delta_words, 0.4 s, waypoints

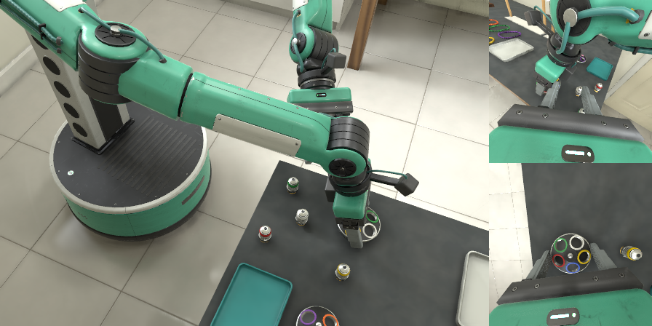R 211 731 413, 29 95 -7, -28 1 -96, 80. L 140 639 493, 5 43 -90, -100 -1 -6, 45. Camera 1548, 0 80 60, 100 0 0

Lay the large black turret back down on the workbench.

R down 1 tipnear 1 close 10 L left 4 down 5 away 61 tipaway 4 ccw 3 tipleft 1 open 1
